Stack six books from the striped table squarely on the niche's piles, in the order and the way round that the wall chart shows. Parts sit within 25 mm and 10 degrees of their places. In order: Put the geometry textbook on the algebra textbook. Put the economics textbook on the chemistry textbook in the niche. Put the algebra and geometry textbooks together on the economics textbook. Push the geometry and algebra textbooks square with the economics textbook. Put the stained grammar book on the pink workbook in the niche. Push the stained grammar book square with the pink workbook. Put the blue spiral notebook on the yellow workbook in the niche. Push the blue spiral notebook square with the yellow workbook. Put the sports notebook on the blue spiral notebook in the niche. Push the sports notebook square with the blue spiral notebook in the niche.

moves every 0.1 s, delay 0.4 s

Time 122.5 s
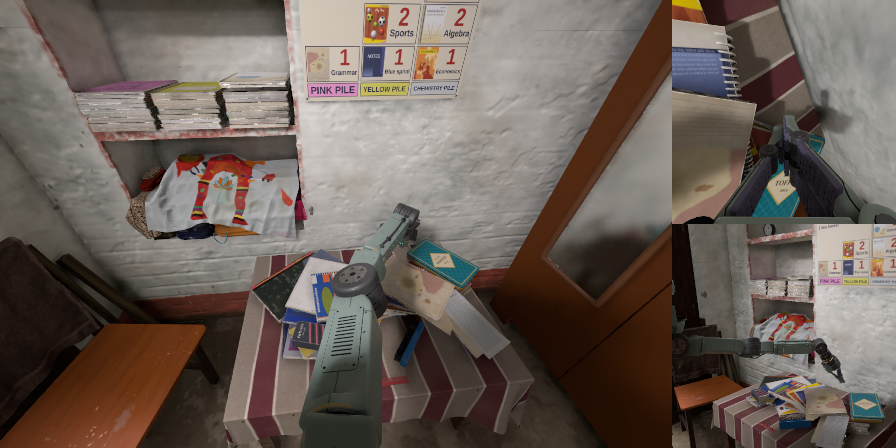C536 R567662443519587547532450580000e514602335 E500536

R499531499
R498525498
R491514493
R484505486
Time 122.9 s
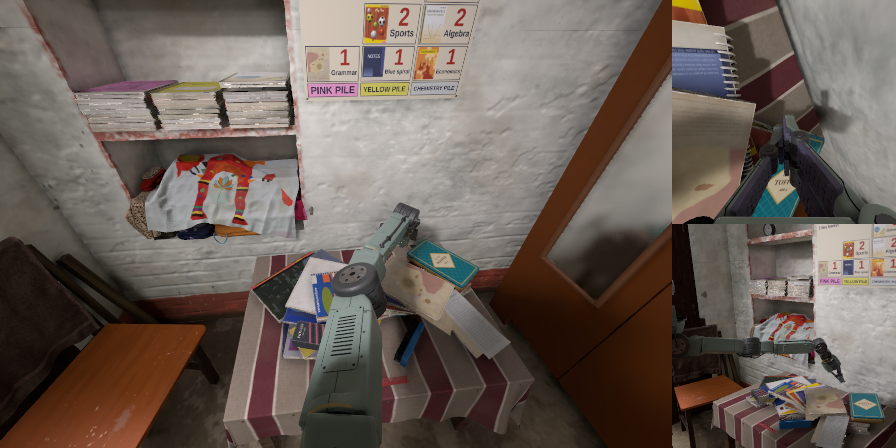C536 R567664443519587547532450580000e514603335 E500536

R475501482
R472501479e447515494
R471501477
R471501474
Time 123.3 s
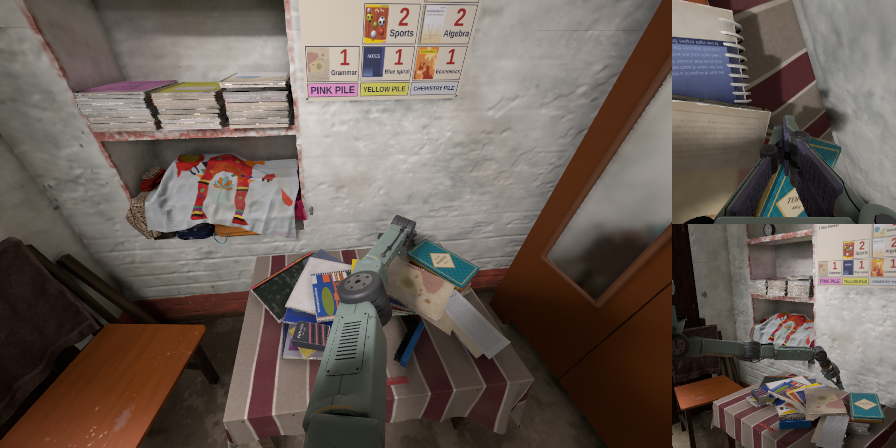C536 R565674442519587547532450580000e514607333 E500536

R473501473
R475501473
R479502472
R481501472
